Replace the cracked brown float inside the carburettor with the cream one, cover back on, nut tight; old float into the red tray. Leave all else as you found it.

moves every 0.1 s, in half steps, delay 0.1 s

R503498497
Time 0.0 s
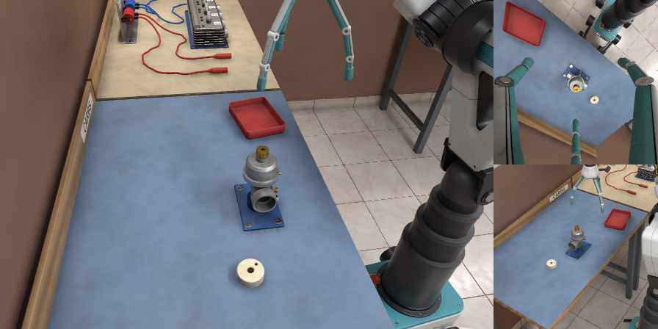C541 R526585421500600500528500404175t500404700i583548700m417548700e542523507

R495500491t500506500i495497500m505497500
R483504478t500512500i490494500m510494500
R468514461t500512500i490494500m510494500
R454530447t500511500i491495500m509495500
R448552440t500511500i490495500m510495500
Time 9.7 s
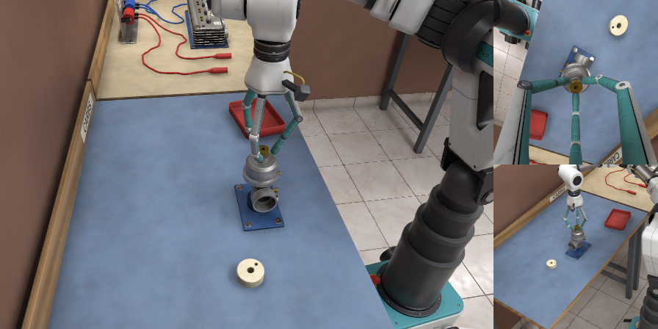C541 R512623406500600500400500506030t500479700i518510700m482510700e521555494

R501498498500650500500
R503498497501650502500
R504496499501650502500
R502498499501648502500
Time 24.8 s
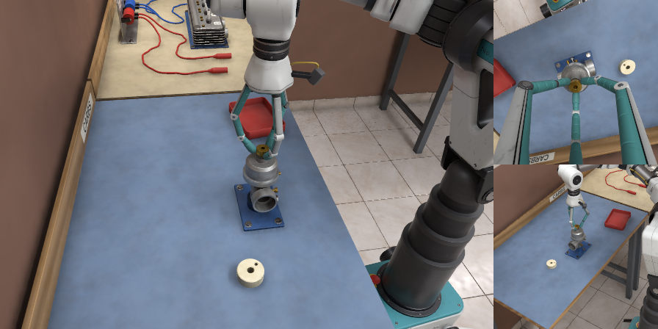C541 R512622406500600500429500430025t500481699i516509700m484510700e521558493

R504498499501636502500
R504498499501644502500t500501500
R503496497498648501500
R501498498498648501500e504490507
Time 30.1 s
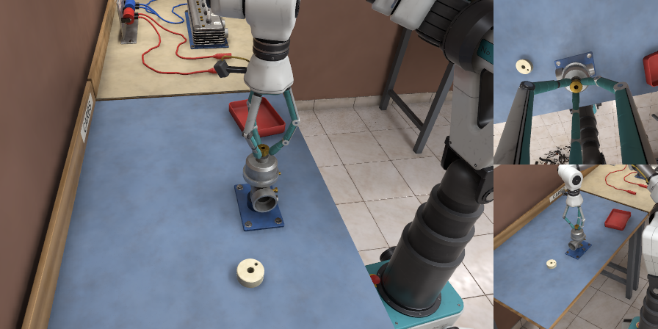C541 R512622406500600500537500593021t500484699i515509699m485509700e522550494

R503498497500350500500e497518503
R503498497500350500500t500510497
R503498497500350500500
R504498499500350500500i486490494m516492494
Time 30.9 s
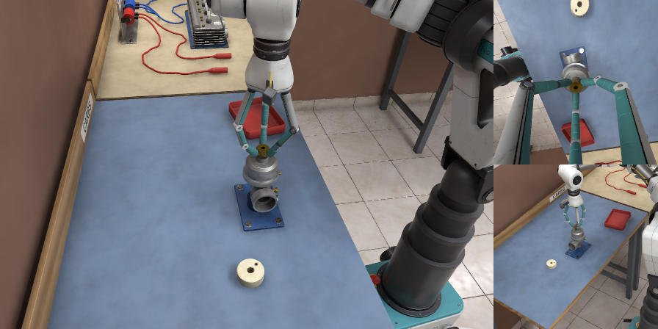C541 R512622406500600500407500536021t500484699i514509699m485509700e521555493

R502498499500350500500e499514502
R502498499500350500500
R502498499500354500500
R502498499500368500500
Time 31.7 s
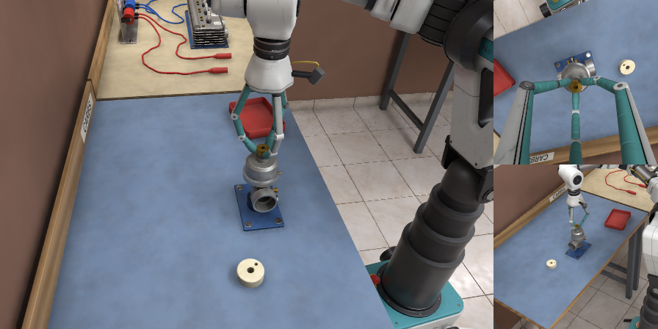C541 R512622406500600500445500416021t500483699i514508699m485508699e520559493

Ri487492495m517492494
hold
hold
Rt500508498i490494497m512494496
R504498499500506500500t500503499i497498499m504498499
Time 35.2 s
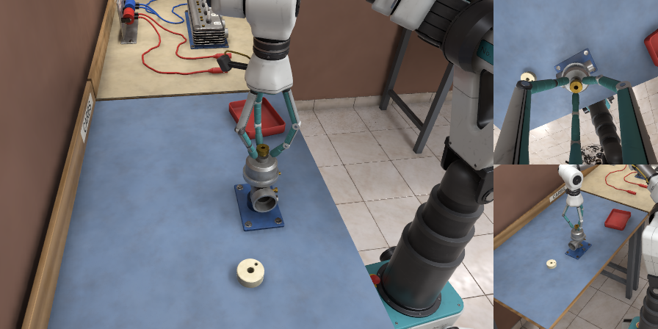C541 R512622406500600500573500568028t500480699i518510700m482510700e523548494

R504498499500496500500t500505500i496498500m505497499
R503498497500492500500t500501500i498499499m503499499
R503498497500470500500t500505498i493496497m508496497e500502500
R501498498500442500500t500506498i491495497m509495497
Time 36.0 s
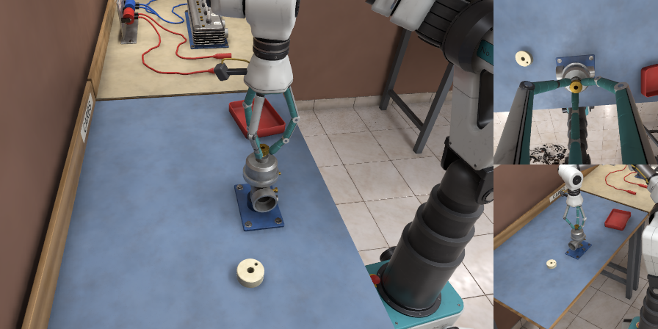C541 R512622406500600500525500597022t500483699i515510699m485508700e522551494

R503498497501360502500
R503498497501360502500
R501498498500360500500
R501496498500360500500i493493497m510497497
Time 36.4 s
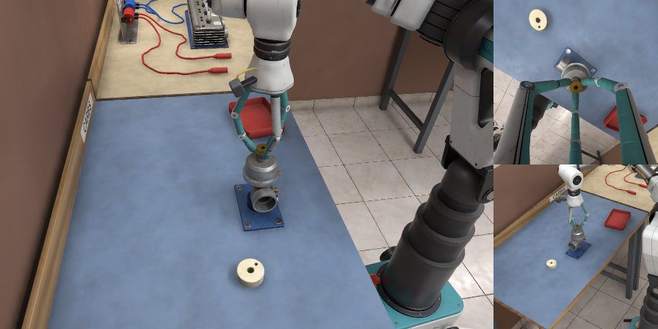C541 R512622406500600500453500588022t500483699i515510699m485508700e522553493

R502498499500360500500e497518505
R504496499500360500500t500504499i495494498m509498498
R504496499500360500500
R503496497500360500500t500505499i494494498e498512501
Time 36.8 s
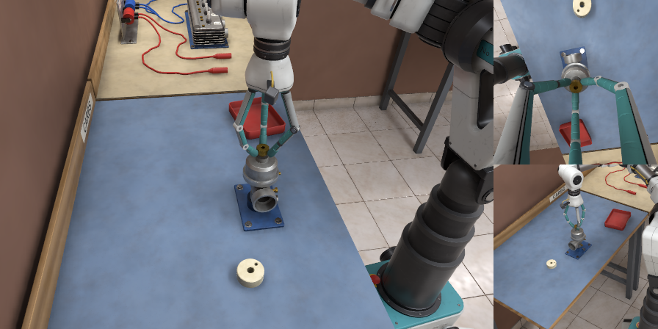C541 R512622406500600500406500533022t500483699i515509699m485508700e521555494

R503496497500360500500t500505498m510498497
R503494497500360500500
R503496497500360500500t500506498i493494497m510497497
R501494498500362500500
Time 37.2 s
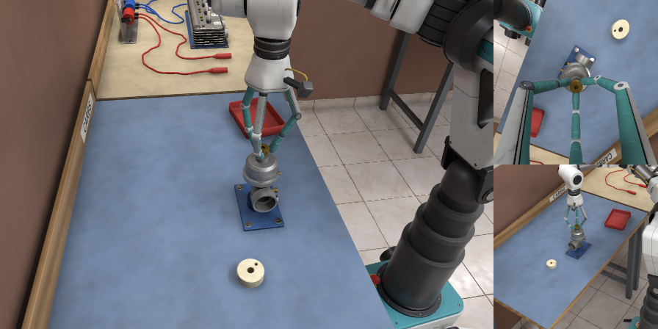C541 R512622406500600500408500461022t500483699i516508699m486509700e521557493

R501496498500372500500e499512502
R503496497500390500500
R503496497500424500500
hold
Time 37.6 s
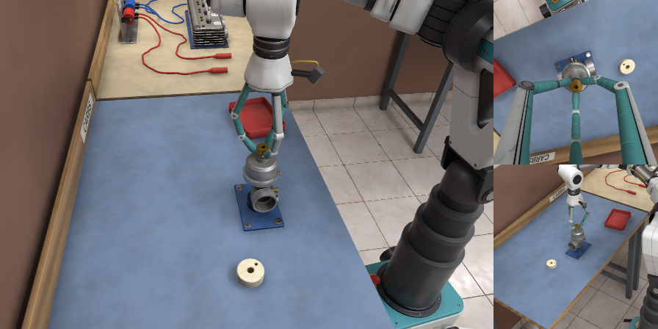C541 R512621406500600500443500418022t500483699i516508699m486509700e520559493

Ri492495497m508496497
hold
hold
hold
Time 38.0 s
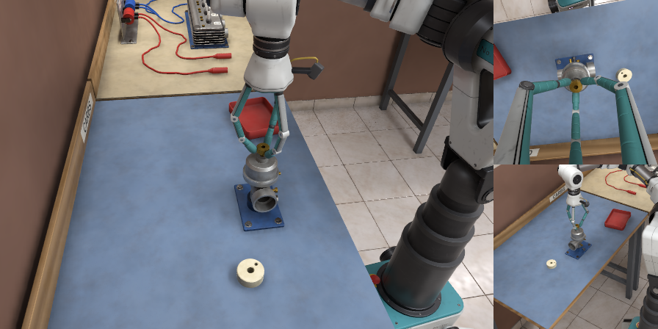C541 R512621406500600500454500411022t500483699i516508699m486508699e520559493

R504482499
R502468501
R496450516501504502500
R486444537501508502500
R472452570500518500500i491496498m507495498
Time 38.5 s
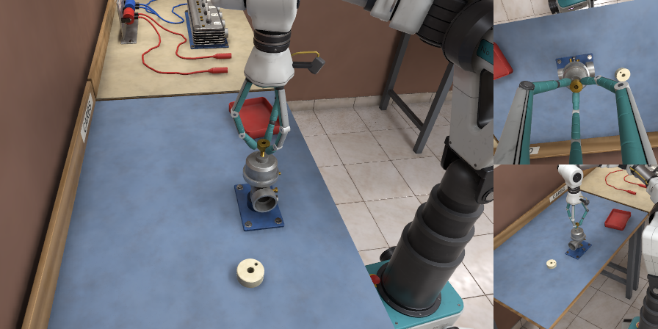C541 R512617407500600500453500412022t500483699i516508699m486509699e521557495

R459470599500526500500
R452502617502534499500e540510599
R449532622502538499500
R453564615502538499500
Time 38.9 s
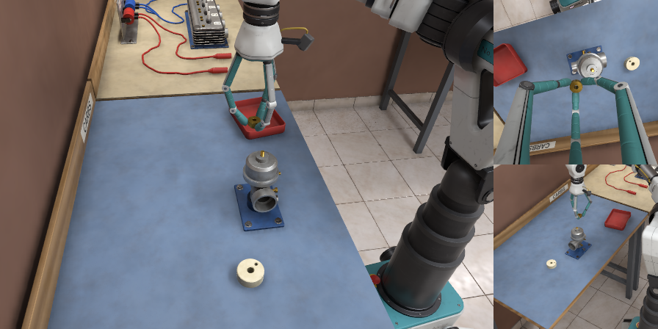C541 R506613419500600500444500417022t500483699i515509700m485508700e525557504

R458588601500540500500
R466610585501540502500
R473624568501540502500
R481628551502538501500
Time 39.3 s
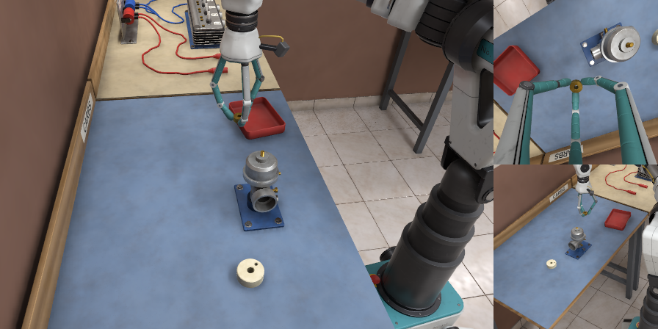C541 R498627437500600500426500433022t500483699i515509700m485508700e532565520

R488628537502538501500
R494618523501536502500e512540520
R497606513501534502500t500505499i492494497m509497497
R500588506500526500500
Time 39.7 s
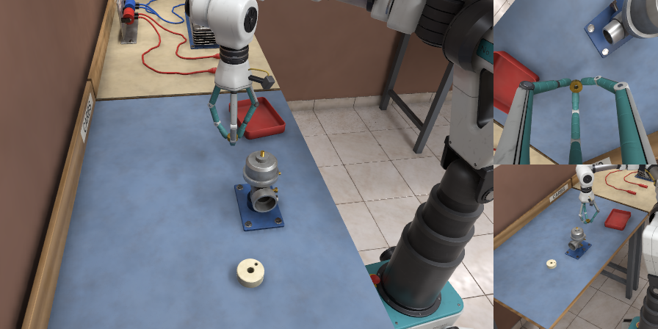C541 R496647443500600501414500449022t500483699i515509700m485508700e534572523

R501572502500516500500
R502556499
R502540499i491496497m507496498
hold
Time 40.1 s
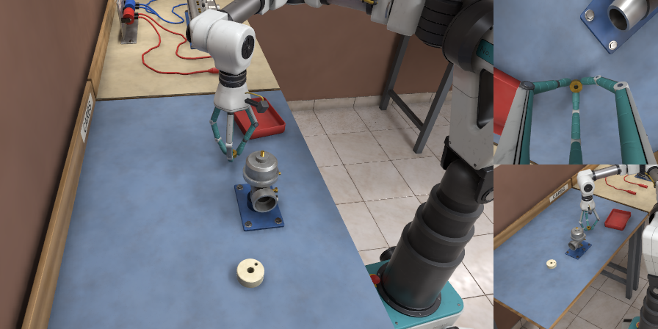C541 R496658444500600501409501458022t500483699i516508700m486509699e534576523

hold
R504502499
hold
hold
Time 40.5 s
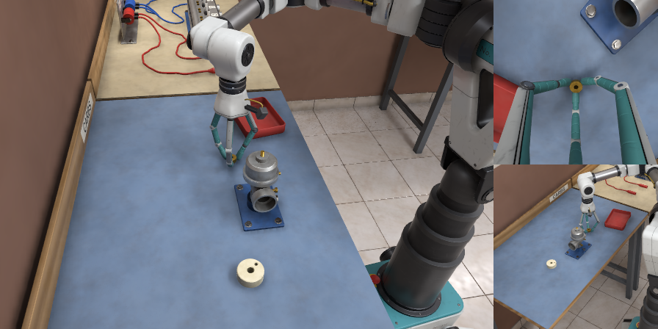C541 R496661444500600501409500458022t500483699i515509700m485508700e534576523

hold
Rt500504499i494496498m506497498
R501498498498500501500t500501499i498499499m502499499
Rt500499500i501500500m499500500
R502492499t500499500i501501500m499501500
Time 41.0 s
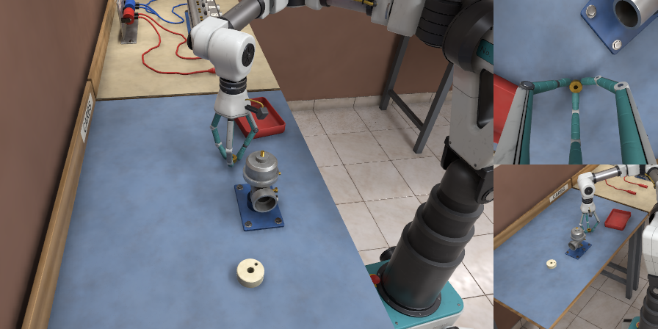C541 R496661444500600500409500458024t500482699i516509700m484508700e534576523

R502476499t500498500i502501500m499501500
R502456499t500498500i502501500m498502500
R503424495t500495500i504503500m495503500
R506398492t500490500i509505500m490506500
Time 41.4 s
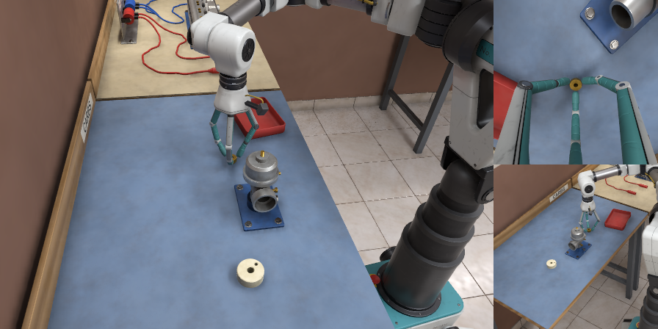C541 R496656444500600500409500458030t500479699i519511700m481510700e534575524

R511372480t500485500i512507500m487508500e495454491
R516358468t500483500i514508500m486508500e491444484
R524354452t500484500i514508500m487508500
R531360433t500491500
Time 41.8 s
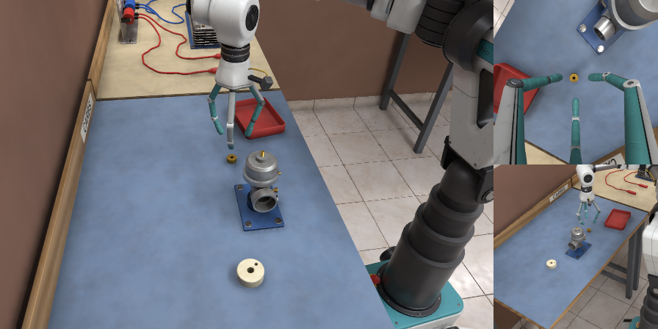C541 R497636440500600499409499458069t500458699i535520700m465520700e533567521

R540374414t500496500
R546390398
R552412383
R557436378
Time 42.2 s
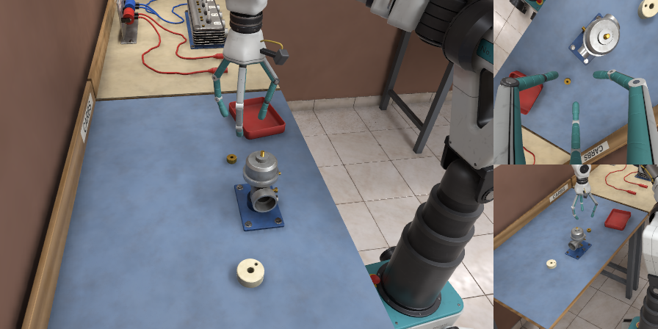C541 R503618426500600500409500458079t500454699i540523700m461523700e527559510

R556466380e463472405
R549496393e469484413
R538528421e479500439
R525552449
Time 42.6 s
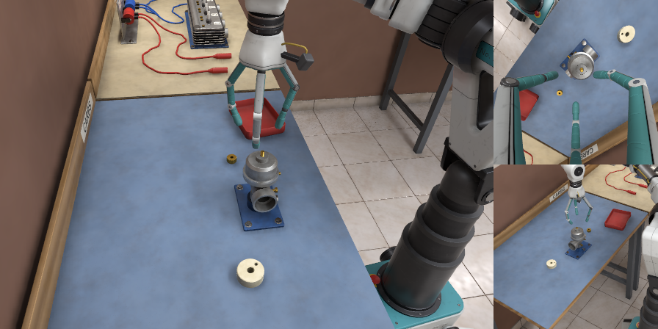C541 R510615410500600500409500458079t500454699i540523700m461523700e523556498

R516574475
R507584490
R503578495
R504562499
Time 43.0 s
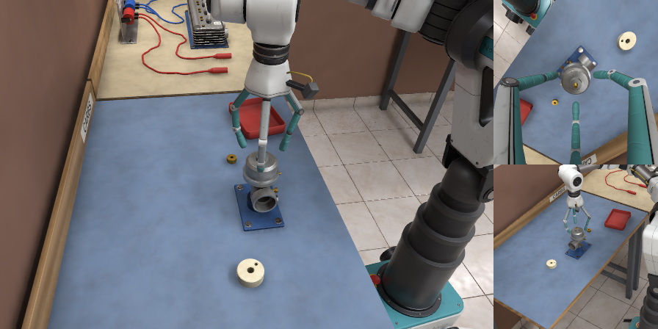C541 R512627406500600500409500458079t500454699i540523700m461523700e520561494

R504538499
hold
hold
hold
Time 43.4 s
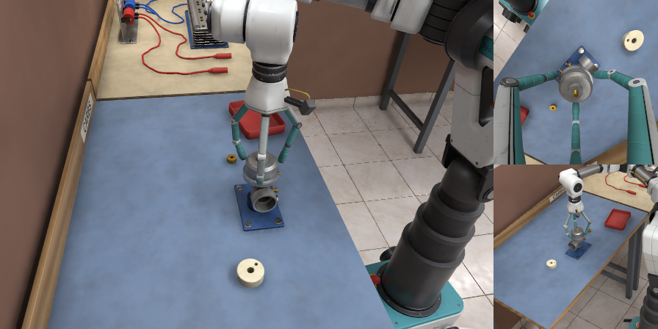C541 R512632406500600500409500458079t500454699i540523700m461523700e520563494

hold
Rt500503500i498498500m502498500
Rt500505500i496497500m504497500
Rt500505500i496497500m504497500
Rt500505500i495498500m505498500
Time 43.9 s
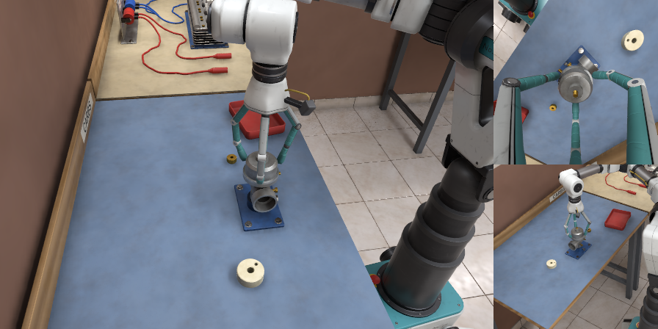C541 R512632406500600500409500458070t500459699i536521700m464520700e520563494

Rt500505500i495498500m505498500
Rt500505500i495498500m505497500
Rt500500501i495497500m501499500
Rt500503500i496497499m505497499
Rt500508498i491494497m511494497
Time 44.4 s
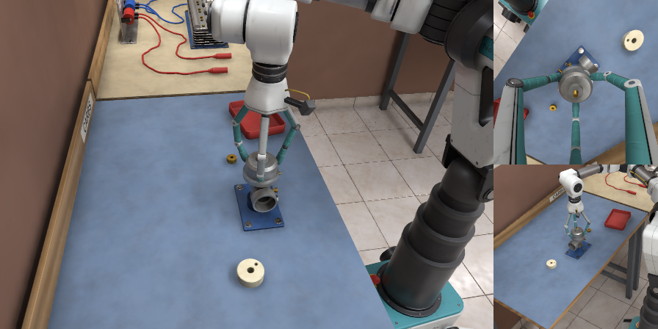C541 R512632406500600500409500458064t500462700i532519700m467519700e520563494

Rt500513497i486492496m516491496
R502496499
R504482499
R502464499500502500500i486492497
